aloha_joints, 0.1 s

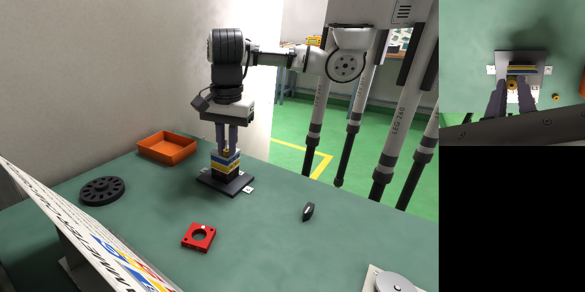R joints 47 93 -80 111 -83 99 -151, 691 69 112, -1 0 -100, 60 -80 0, 17. Torso joints 626. Base. Camera 945 510 390, -41 -78 -47, -88 48 -1
[0.817, 1.617, -1.396, 1.942, -1.457, 1.722, -2.644, 0.15, 0.626, 0.000, 0.000, 0.000]

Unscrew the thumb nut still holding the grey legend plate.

[0.814, 1.620, -1.393, 1.940, -1.454, 1.726, -2.670, 0.29, 0.627, 0.000, 0.000, 0.000]
